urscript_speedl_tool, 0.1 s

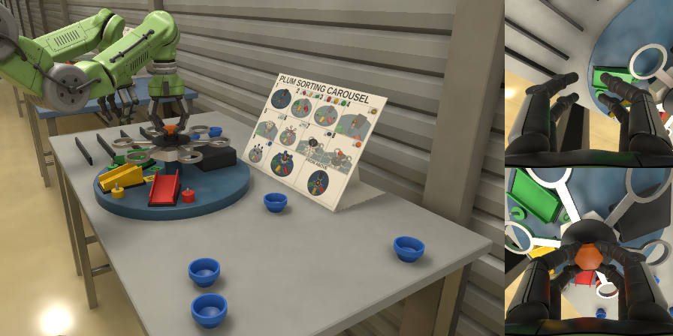R -222 329 1060, 0 100 0, 99 0 17, 16, tips 19 -17 145, 18 15 145, -18 15 144, -18 -13 144. L -395 326 1188, 0 100 0, 89 0 -46, 31, tips 19 24 147, 18 -23 146, -18 -24 147, -18 23 147. Base. Camera 489, 0 39 92, 100 0 0

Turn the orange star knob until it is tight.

speedl(in_tool([0.004, 0.000, -0.005, 0.00, 0.00, 0.00]), a=5) # right
rq_move(253) # right
set_thumb([0.003, -0.108, 0.075]) # right
set_index([0.000, 0.144, 0.124]) # right
set_middle([0.000, 0.141, 0.115]) # right
set_ring([0.000, -0.133, 0.110]) # right
speedl(in_tool([0.000, 0.000, 0.000, 0.00, 0.00, 0.00]), a=5) # left
rq_move(192) # left
set_thumb([0.000, 0.000, 0.000]) # left
set_index([0.000, 0.000, 0.000]) # left
set_middle([0.000, 0.000, 0.000]) # left
set_ring([0.000, 0.000, 0.000]) # left
set_base([0.000, 0.000, 0.00])
